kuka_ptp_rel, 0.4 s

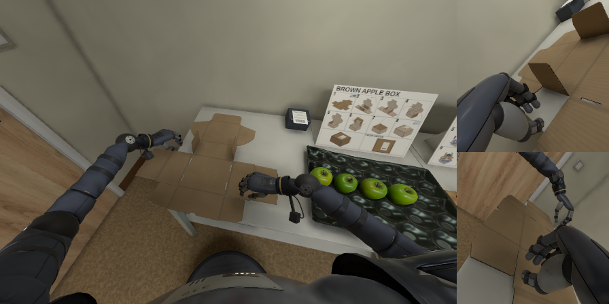R joints -4 48 -24 126 73 -44 -37, 370 -109 48, 15 34 -93, 37 85 37, 16, tips 15 31 124, 22 62 126, 4 62 125, -13 63 122, -28 65 109. L joints 41 35 -40 71 90 -44 -50, 659 184 50, 24 -29 -93, -60 71 -38, 16, tips 15 -32 124, 21 -62 125, 4 -62 125, -12 -63 121, -28 -65 109. Torso joints 661. Camera 126 -8 608, 64 -7 -77, -12 -99 0

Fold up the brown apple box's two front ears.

R: PTP_REL {A1 -1.20, A2 0.64, A3 -1.33, A4 -0.06, A5 2.48, A6 0.32, A7 -4.84}
R: GRIP(16.1)
L: PTP_REL {A1 3.39, A2 -5.36, A3 0.24, A4 -9.65, A5 1.22, A6 -0.90, A7 -5.72}
L: GRIP(15.7)
